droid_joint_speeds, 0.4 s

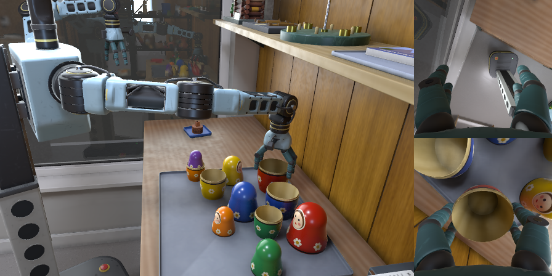R joints 88 41 -102 42 99 -79 -116, 597 -421 86, 0 0 -100, -45 90 0, 93, tips 19 -54 132, 19 55 132, -19 54 132, -19 -55 132. L joints 0 117 23 116 124 -96 124, 363 327 336, 0 0 -100, 0 -100 0, 112, tips 19 66 131, 19 -66 131, -19 -66 131, -19 66 131. Torso joints 707. Base. Camera -102 -1002 588, 53 74 -41, 82 -58 2

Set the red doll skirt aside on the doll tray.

[0.39, 0.46, -0.05, 0.89, -0.07, -0.22, 0.48, 0.30, 0.000, 0.000, 0.000, 0.000, 0.000, 0.000, 0.000, 0.000, 0.000, 0.000, 0.000, 0.000, 0.01, 0.00, 0.00, 0.00, 0.00, 0.00, 0.00, 0.00, 0.000, 0.000, 0.000, 0.000, 0.000, 0.000, 0.000, 0.000, 0.000, 0.000, 0.000, 0.000, 0.000, 0.000, 0.000, 0.000]
